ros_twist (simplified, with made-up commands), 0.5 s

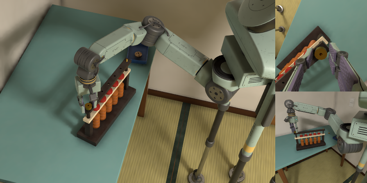R 752 -32 971, 0 0 -100, 99 11 0, 35. Base. Camera 886 1045 2300, -19 -63 -75, -98 21 7

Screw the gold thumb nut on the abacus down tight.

twist: {linear: {x: -0.001, y: 0.000, z: 0.001}, angular: {x: 0.00, y: 0.00, z: 2.06}}
gripper: {position: 0.035}
cmd_vel: {linear: {x: 0.000, y: 0.000}, angular: {z: 0.000}}
